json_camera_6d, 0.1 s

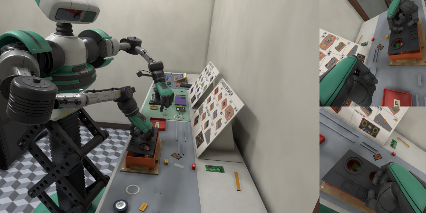R -82 136 910, -23 83 51, 97 26 2, 8, tips 18 31 107, 18 62 109, 6 45 63, -10 43 56, -22 42 51. L 10 15 1089, -5 93 37, -51 -35 79, 0, tips 21 -44 80, 17 -48 125, 6 -44 74, -10 -40 66, -22 -38 60. Base. Camera 1347, 5 -93 -37
{"right": {"position": [-0.082, 0.136, 0.910], "rotation": [0.119, -0.496, 0.860, 0.966, 0.259, 0.016], "gripper": 0.008, "thumb": [0.018, 0.031, 0.107], "index": [0.018, 0.062, 0.109], "middle": [0.006, 0.045, 0.063], "ring": [-0.010, 0.043, 0.056], "little": [-0.022, 0.042, 0.051]}, "left": {"position": [0.010, 0.015, 1.089], "rotation": [-0.858, 0.148, -0.491, -0.510, -0.349, 0.786], "gripper": 0.000, "thumb": [0.021, -0.044, 0.080], "index": [0.017, -0.048, 0.125], "middle": [0.006, -0.044, 0.074], "ring": [-0.010, -0.040, 0.066], "little": [-0.022, -0.038, 0.060]}, "base": [0.000, 0.000, 0.000]}

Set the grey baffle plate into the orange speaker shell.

{"right": {"position": [-0.082, 0.136, 0.910], "rotation": [0.119, -0.495, 0.861, 0.966, 0.258, 0.015], "gripper": 0.000, "thumb": [0.018, 0.038, 0.103], "index": [0.020, 0.052, 0.104], "middle": [0.006, 0.045, 0.063], "ring": [-0.010, 0.043, 0.056], "little": [-0.022, 0.042, 0.051]}, "left": {"position": [0.010, 0.015, 1.088], "rotation": [-0.859, 0.148, -0.491, -0.510, -0.349, 0.786], "gripper": 0.000, "thumb": [0.021, -0.044, 0.080], "index": [0.017, -0.048, 0.124], "middle": [0.006, -0.044, 0.074], "ring": [-0.010, -0.040, 0.067], "little": [-0.022, -0.039, 0.060]}, "base": [0.000, 0.000, 0.000]}
